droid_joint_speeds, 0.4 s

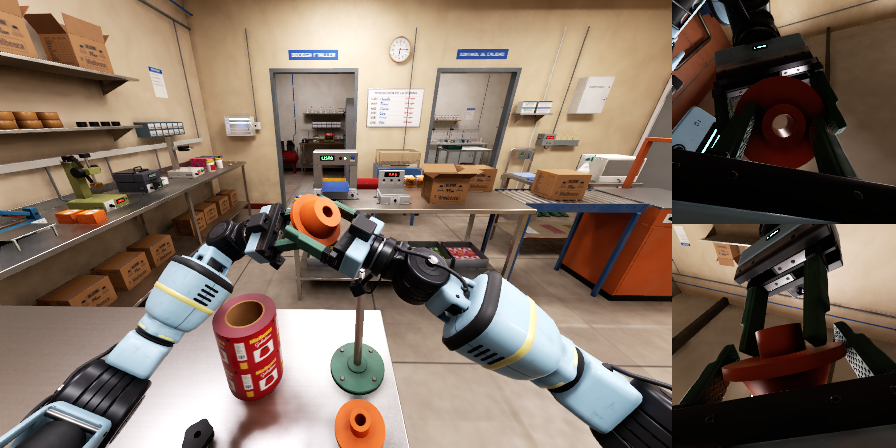R joints 76 17 -62 95 -34 6 -87, 492 127 435, 23 91 34, -93 31 -19, 100. L joints 61 27 -24 81 143 -72 86, 496 126 418, -16 -94 32, 86 3 50, 56. Torso joints 513. Base. Camera 109 15 594, 90 15 -40, 17 -99 0

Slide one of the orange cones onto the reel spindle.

[0.05, 0.07, -0.02, 0.08, 0.03, -0.04, 0.05, 0.19, -0.01, 0.04, 0.02, -0.03, 0.01, -0.05, -0.01, 0.12, 0.000, 0.000, 0.000, 0.000]
